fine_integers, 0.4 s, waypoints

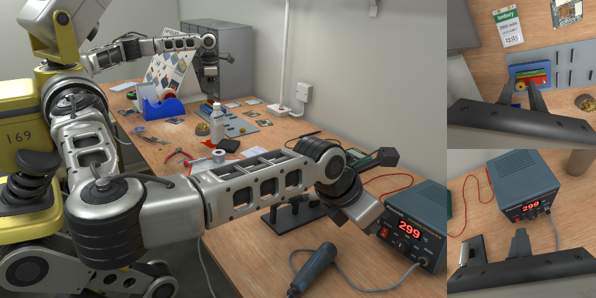R 456 -562 69, 63 -11 -77, -17 -99 0, 0. L 559 271 65, 0 0 -100, -39 -92 0, 29. Base. Camera 9 -834 460, 43 78 -46, 87 -49 -2
45551,-56216,6920,28926,-2455,10475,0,55929,27078,6537,30777,-6226,0,2879,0,0,0

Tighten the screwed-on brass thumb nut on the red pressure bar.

45577,-56205,6936,28988,-2358,10385,0,55937,27453,6582,30401,7883,-20,2879,-38,0,-1
